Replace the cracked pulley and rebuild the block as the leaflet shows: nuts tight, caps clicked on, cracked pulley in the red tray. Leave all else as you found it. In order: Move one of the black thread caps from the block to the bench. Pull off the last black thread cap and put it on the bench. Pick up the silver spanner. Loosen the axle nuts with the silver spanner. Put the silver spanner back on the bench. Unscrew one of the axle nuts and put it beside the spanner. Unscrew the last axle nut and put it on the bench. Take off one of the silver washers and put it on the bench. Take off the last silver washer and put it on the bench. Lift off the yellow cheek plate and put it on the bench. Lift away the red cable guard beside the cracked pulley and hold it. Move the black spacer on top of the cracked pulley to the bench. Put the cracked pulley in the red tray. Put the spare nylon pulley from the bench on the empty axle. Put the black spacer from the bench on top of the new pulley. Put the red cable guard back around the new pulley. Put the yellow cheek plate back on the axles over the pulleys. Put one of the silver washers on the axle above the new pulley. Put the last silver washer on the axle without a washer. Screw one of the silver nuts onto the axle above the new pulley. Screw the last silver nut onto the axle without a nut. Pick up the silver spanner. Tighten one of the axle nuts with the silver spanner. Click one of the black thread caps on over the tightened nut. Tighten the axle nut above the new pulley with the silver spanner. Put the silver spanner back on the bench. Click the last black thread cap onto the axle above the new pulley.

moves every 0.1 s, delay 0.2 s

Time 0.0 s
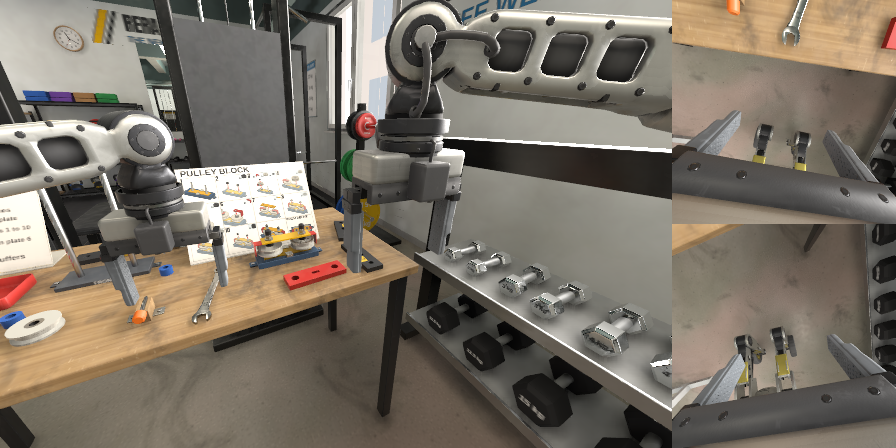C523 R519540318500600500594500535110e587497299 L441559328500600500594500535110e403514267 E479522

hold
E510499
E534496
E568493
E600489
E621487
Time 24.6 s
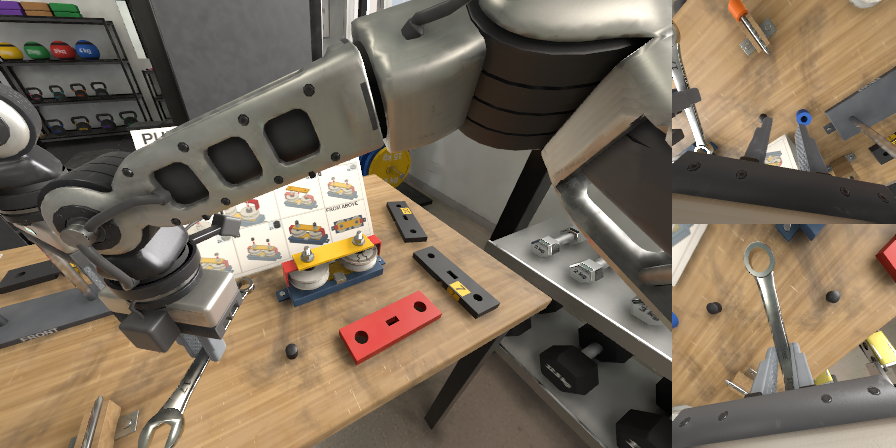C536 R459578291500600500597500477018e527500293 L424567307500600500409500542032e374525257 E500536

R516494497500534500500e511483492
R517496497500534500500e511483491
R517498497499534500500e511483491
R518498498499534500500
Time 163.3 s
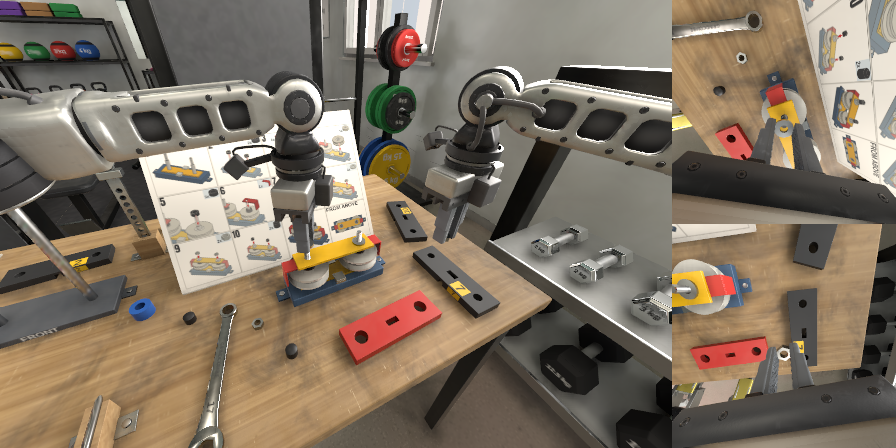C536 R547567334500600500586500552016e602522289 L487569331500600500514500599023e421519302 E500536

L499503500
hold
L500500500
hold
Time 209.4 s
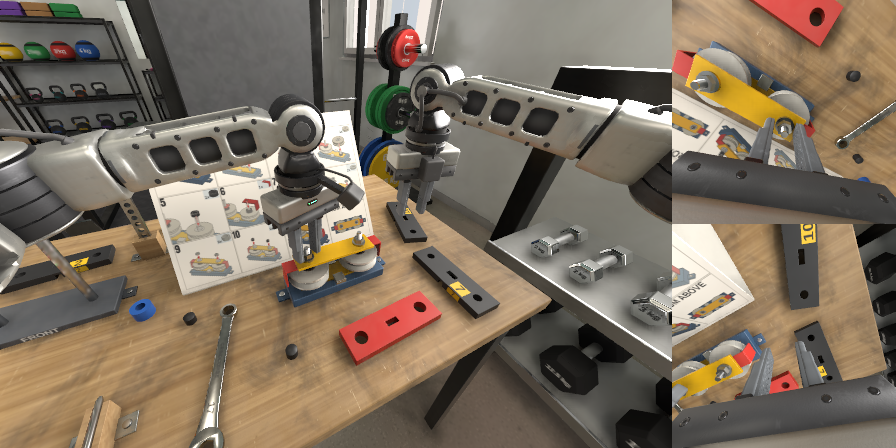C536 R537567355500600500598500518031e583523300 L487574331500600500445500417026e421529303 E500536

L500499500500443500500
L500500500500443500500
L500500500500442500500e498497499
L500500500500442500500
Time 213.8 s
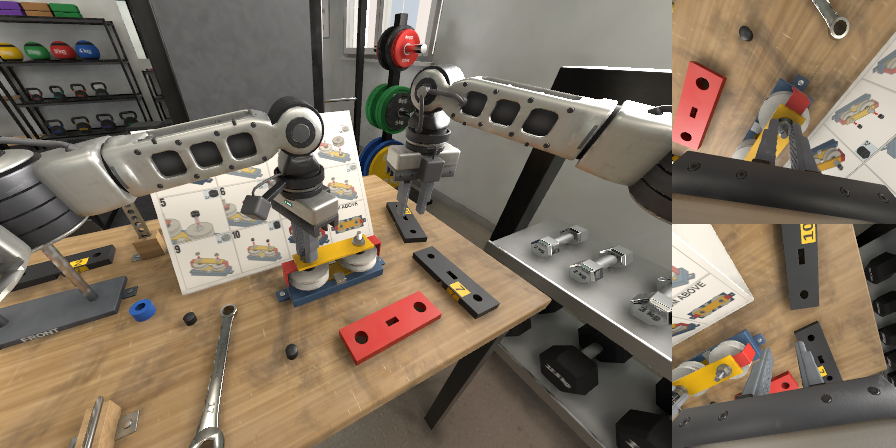C536 R537568355500600500598500518031e583523300 L487575331500600500443500582016e421531303 E500536

L500500500500454500500
L500499500500444500500
L500499500500442500500
L500500500500442500500
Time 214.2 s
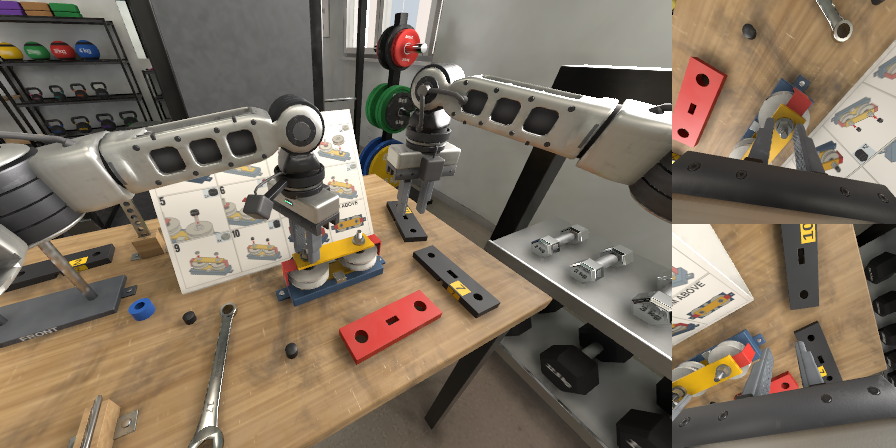C536 R537567355500600500598500518031e583522300 L487574331500600500421500561026e421529303 E500536

L500501500500442500500e500497500
L500501500500442500500
L500500500500442500500
L500500500500442500500e501496500
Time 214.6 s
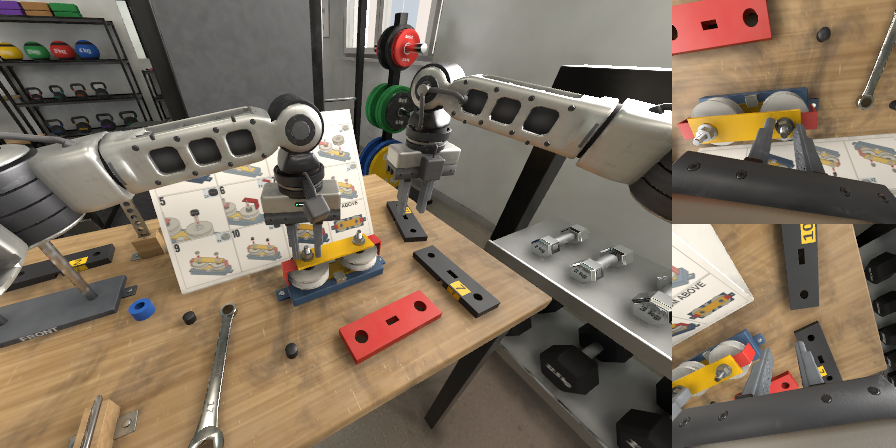C536 R537567355500600500598500518031e583522300 L487575331500600500402500478026e421529303 E500536

L500500500500442500500
L500500500500442500500
L500500500500442500500
L500499500500442500500e501495500
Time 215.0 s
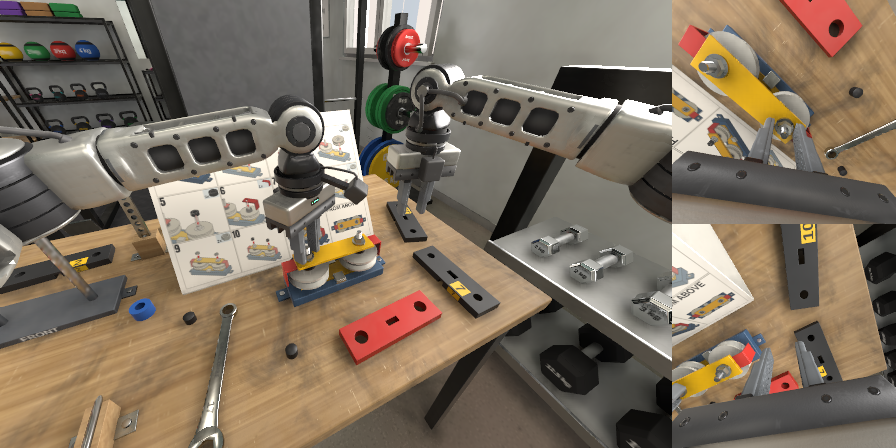C536 R537567355500600500598500518031e583523300 L487575331500600500454500411026e421528303 E500536

L500500500500442500500
L500500500500442500500
L500501500500442500500
L500500500500443500500e499495499
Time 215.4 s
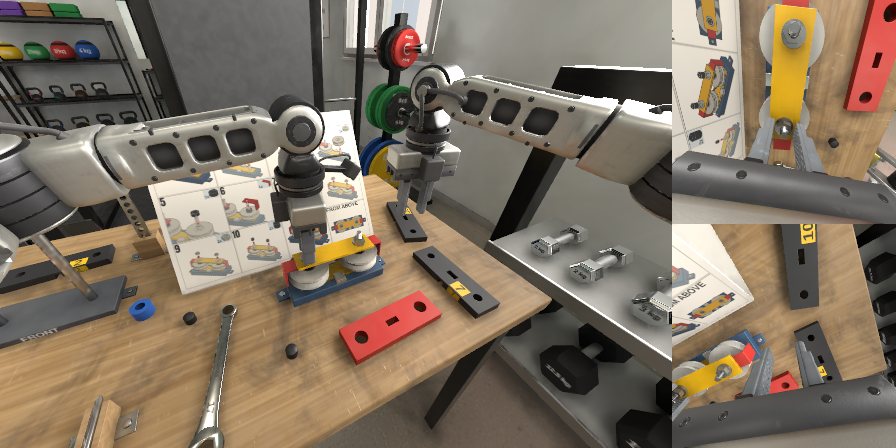C536 R537567355500600500598500518031e583523300 L487575331500600500548500413026e421527303 E500536

L500500500500443499500
L500499500500442499500
L500500500500442500500
L500500500500442500500e500494499
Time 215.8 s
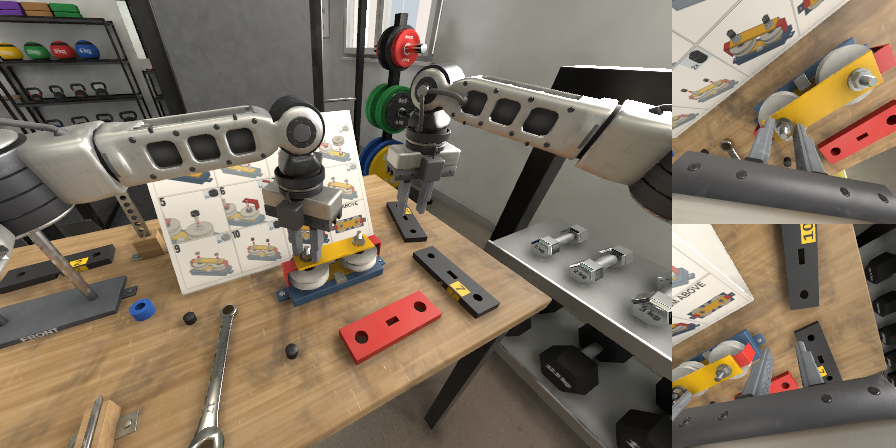C536 R537567355500600500598500518031e583523300 L487575331500600500598500480026e421526303 E500536

L500500500500442500500
L500500500500442500500
L500500500500446500500
L500500500500466500500
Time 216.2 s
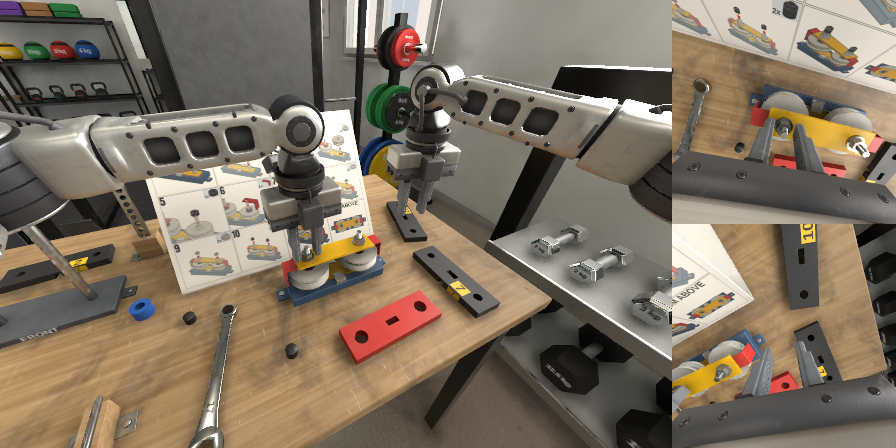C536 R537567355500600500598500518031e583522300 L487574331500600500584500554026e421524302 E500536

L500500500500492500474
L500500500500523500500e500499500
L500500500500547500500
L500500500500556500500
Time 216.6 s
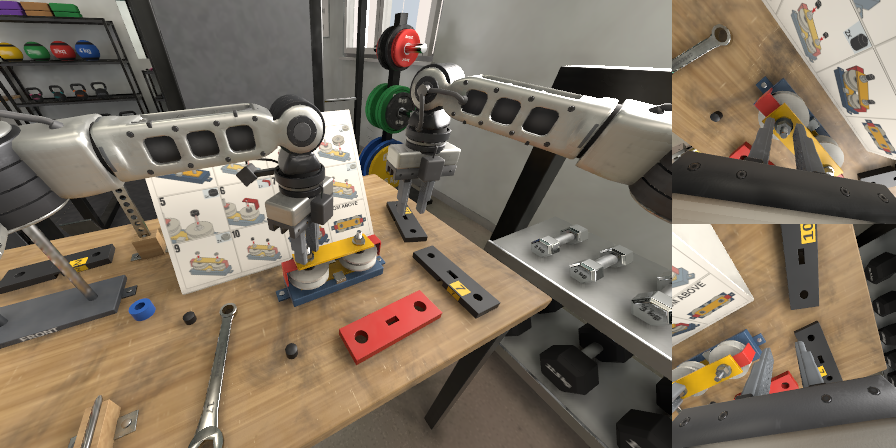C536 R537567355500600500598500518031e583522300 L487574331500600500548500588019e421524303 E500536

L500500500500558500500
L500500500500558500500e499503500
L500500500500558500500
L500500500500559500500
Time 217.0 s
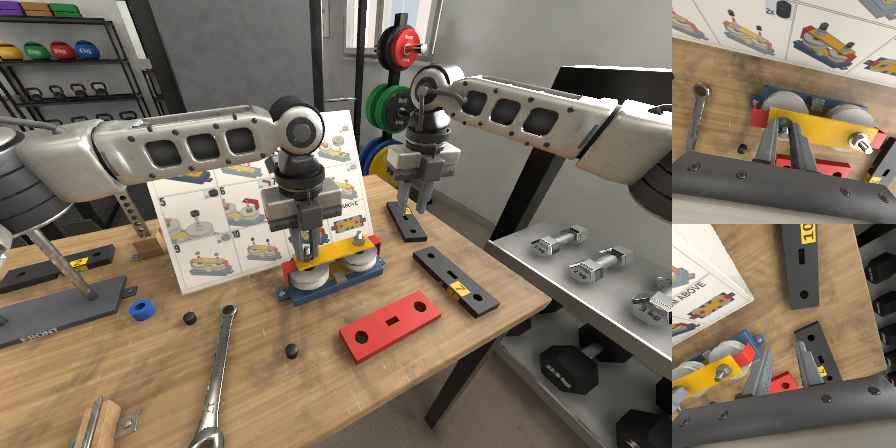C536 R537567355500600500598500518031e583523300 L487575331500600500596500529016e421525303 E500536

L500500500500559500500e500500500
L500500500500558500500
L500500500500558500500
L500500500500558500500
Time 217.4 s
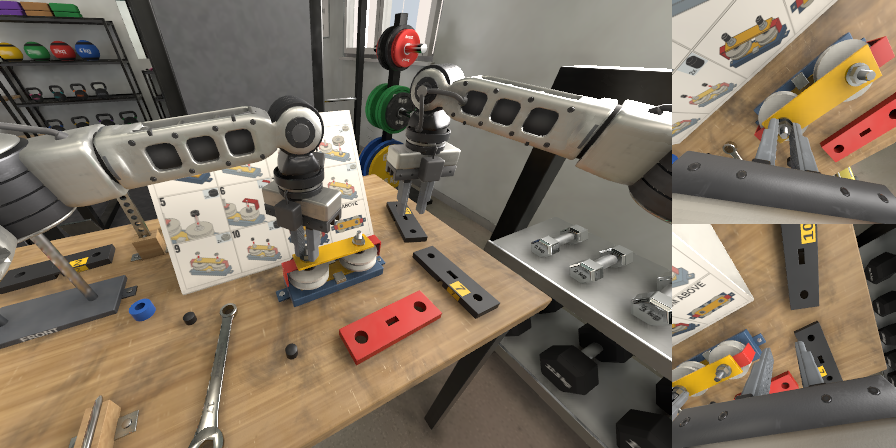C536 R537567355500600500598500518031e583523300 L487575331500600500577500436016e421526303 E500536

L500500500500558501500
L500500500500559501500e503499501
L500500500500559500500
L500500500500558500500
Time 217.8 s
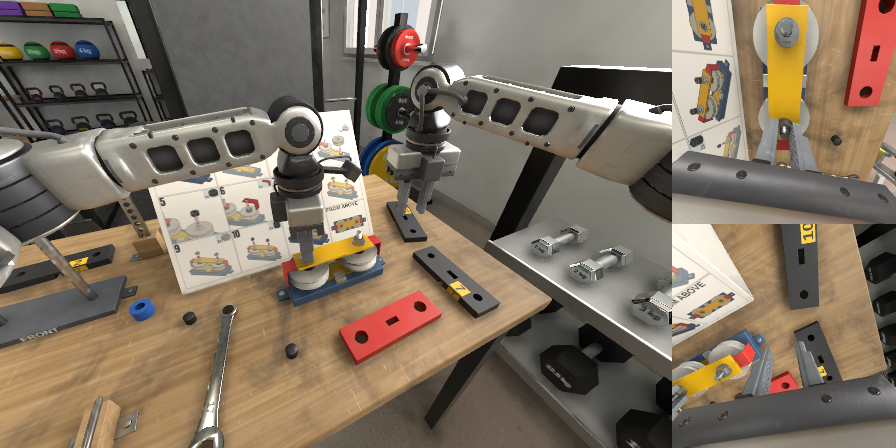C536 R537567355500600500598500518031e583523300 L487575331500600500511500401016e421528303 E500536

L500500500500558500500
L500500500500558500500e500499500
L500500500500558500500
L500500500500558500500
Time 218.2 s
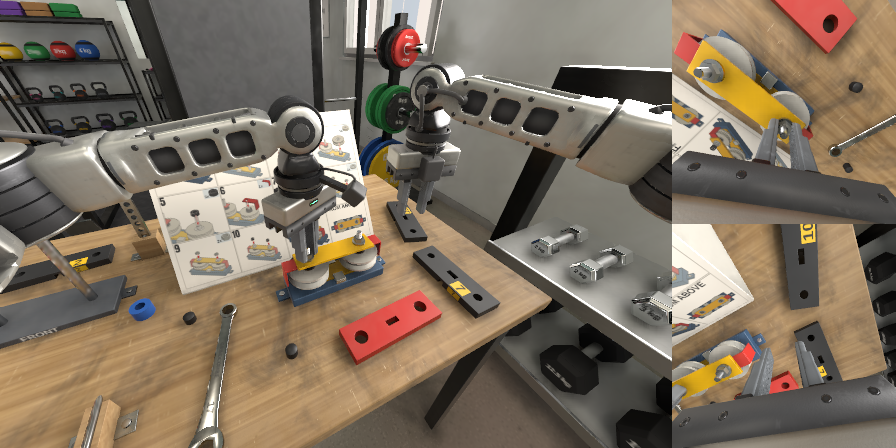C536 R537567355500600500598500518031e583522300 L487575331500600500430500428016e421529303 E500536

L500500500500555500500
L500500500500535500500
L500500500500514500500
hold
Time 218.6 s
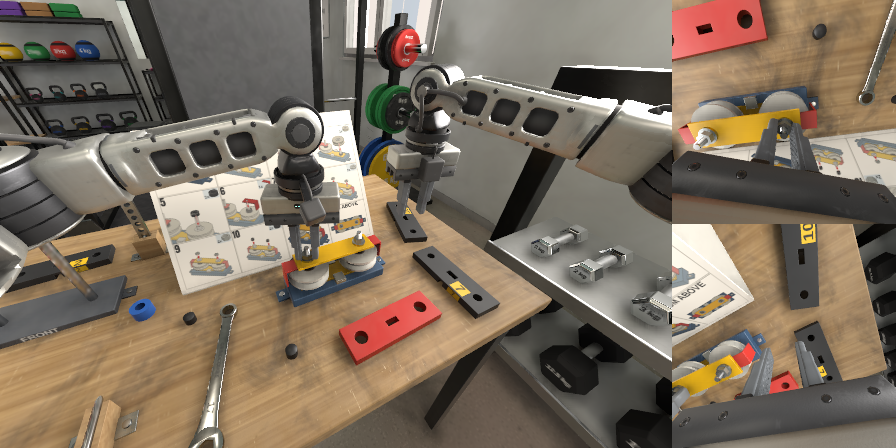C536 R537567355500600500598500518031e583523300 L487575331500600500401500511019e421530303 E500536

hold
L500500500500500500512
hold
hold
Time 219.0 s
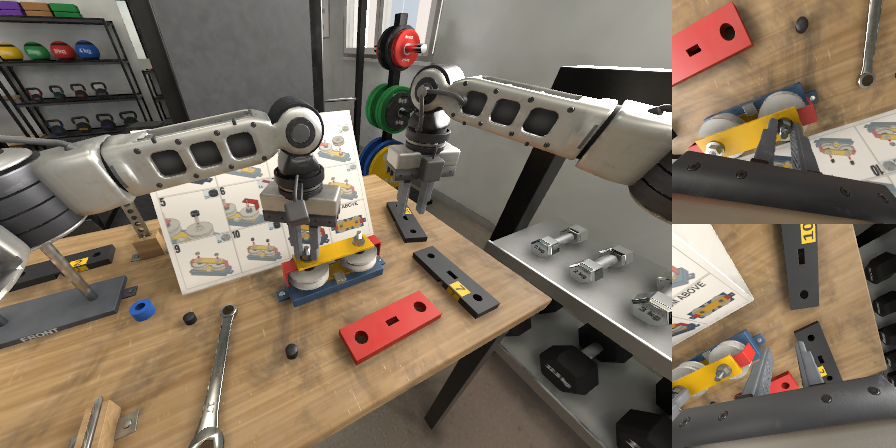C536 R537567355500600500598500518031e583523300 L487575331500600500401500516018e421530303 E500536

hold
L500498500
L500487500
L498476499
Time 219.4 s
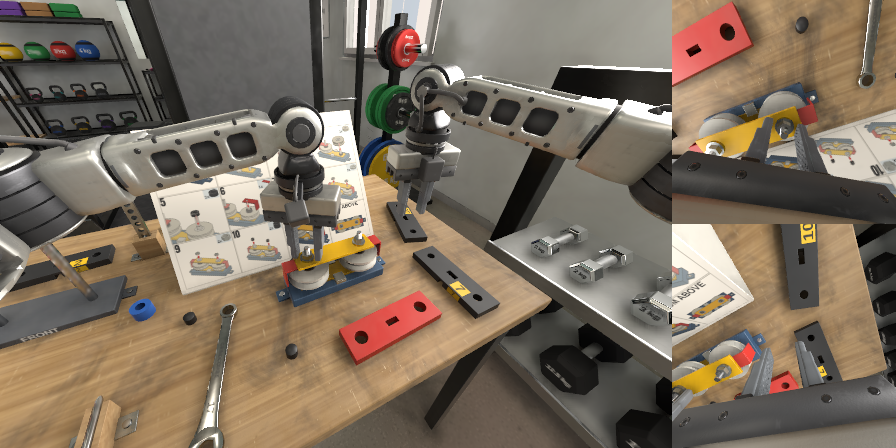C536 R537567355500600500598500518031e583523300 L487575331500600500401500516030e421530303 E500536

L485474494e487485494
L470479489
L460487485
L455495483
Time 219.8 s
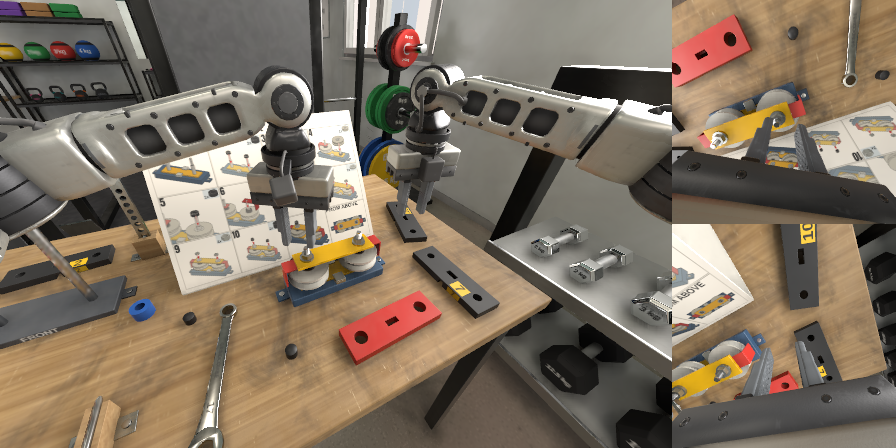C536 R537567355500600500598500518031e583523300 L482566330500600500401500516030e419526302 E500536

L453500482
L454503482
L455506483e461505469
L455511483
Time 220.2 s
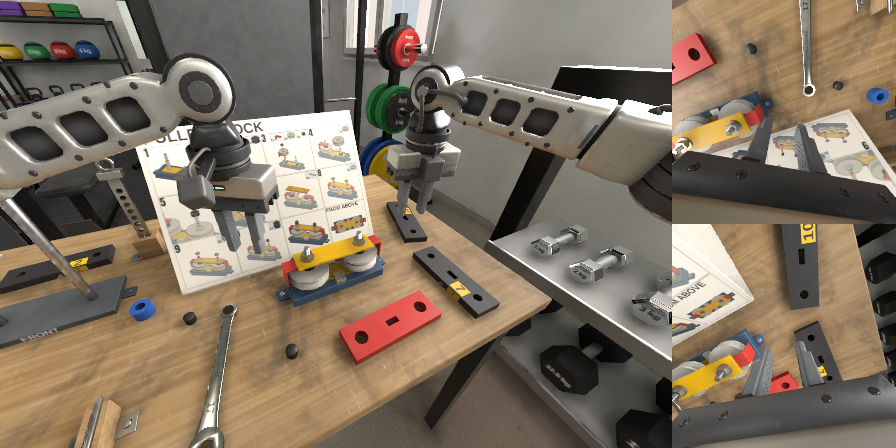C536 R537567355500600500598500518031e583523300 L463564322500600500401500516030e402526294 E500536

L458518484
L464525486
L474530490
L483531494
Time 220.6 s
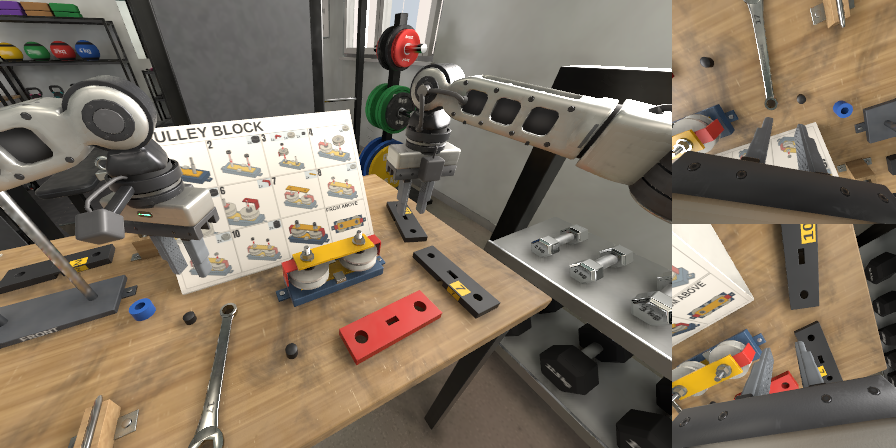C536 R537567355500600500598500518031e583522300 L442571315500600500401500516030e383531276 E500536

L492526497
L497518499
L499509500
hold
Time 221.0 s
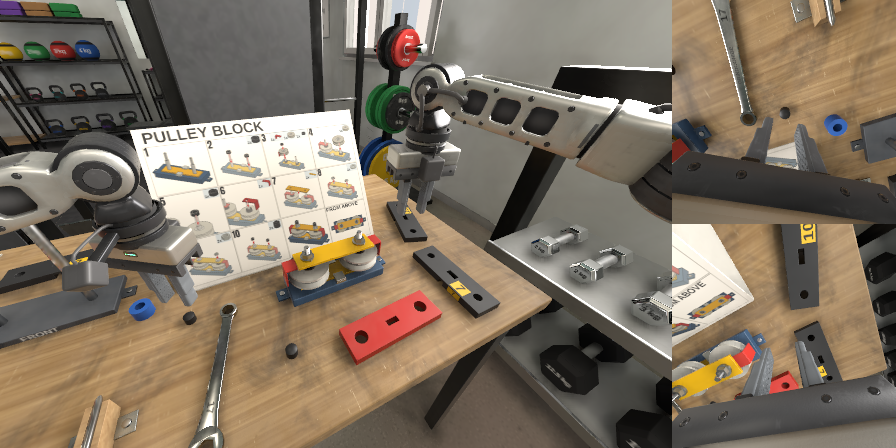C536 R537567355500600500598500518031e583522300 L438582313500600500401500516030e380535271 E500536

hold
hold
L500513500
L500526500
L500528499
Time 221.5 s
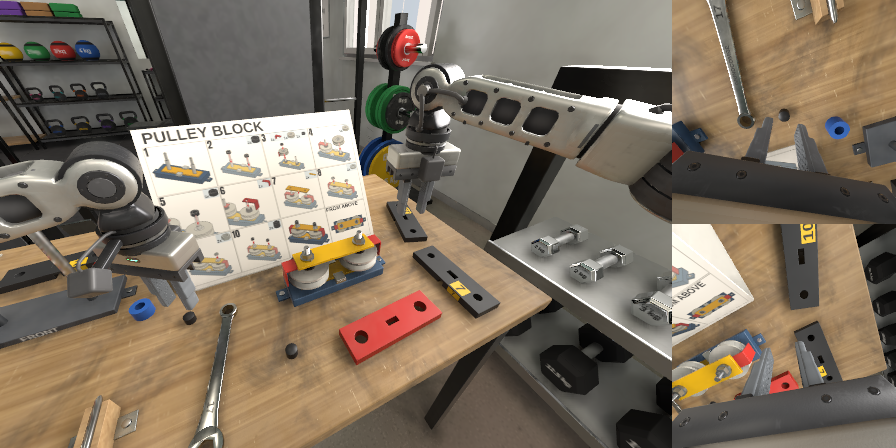C536 R537567355500600500598500518031e583522300 L437583313500600500401500516030e379536271 E500536

L500521500
L500511500e499499499
L500504500e500498500
L500500500
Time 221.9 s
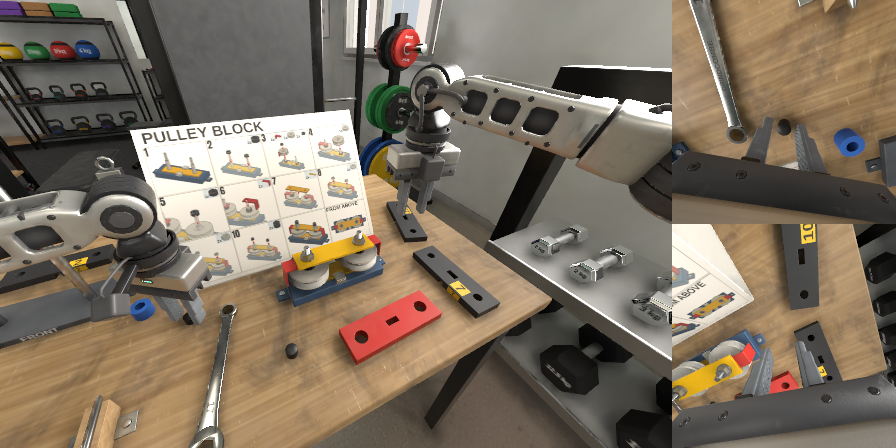C536 R537567355500600500598500518031e583522300 L437594313500600499401500516030e379539270 E500536

hold
hold
L500500500500500500470
hold
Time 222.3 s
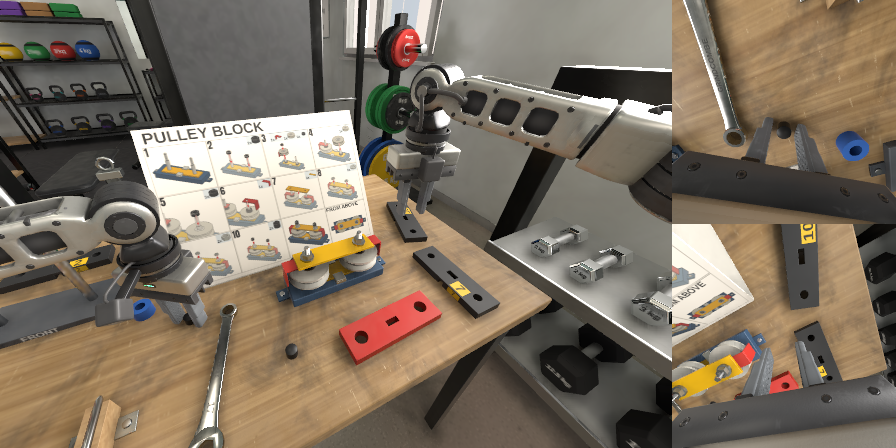C536 R537567355500600500598500518031e583523300 L437595313500600500401500516030e379539270 E500536

hold
hold
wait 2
R492500493500500500504 L500492500
R482500484 L500484500
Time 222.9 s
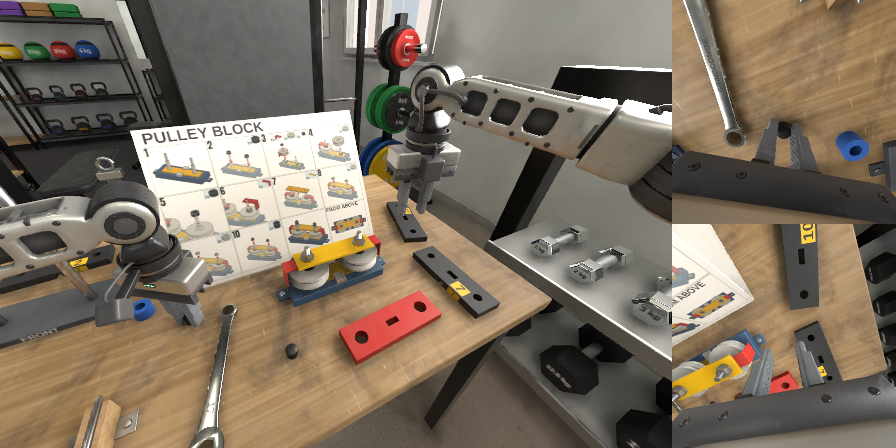C536 R537567355500600500598500518031e583523300 L437595313500600500401500516017e379539270 E500536

R471500476 L500476500
R464500470 L499469500
R461500467e489493503 L497458498
R460499466 L492452496
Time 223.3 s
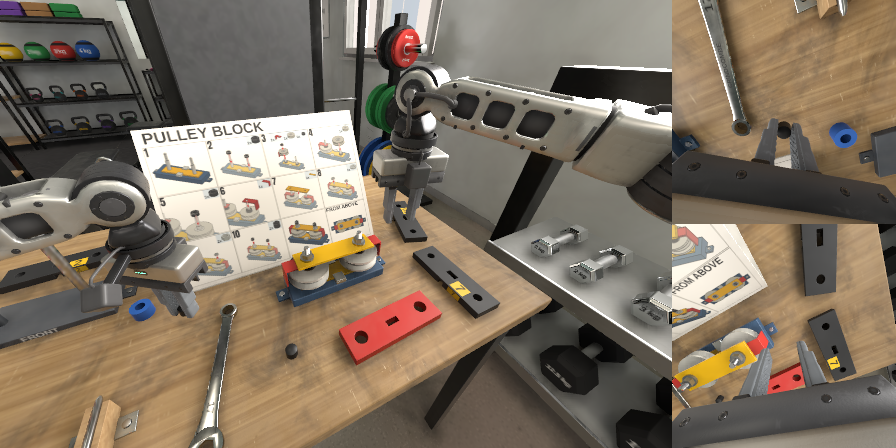C536 R528567347500600500598500518035e583522300 L437587313500600500401500516017e379537270 E500536

R460500466 L481460491
R459500466 L472475487
R459500466 L474489488
R460500466 L480497491
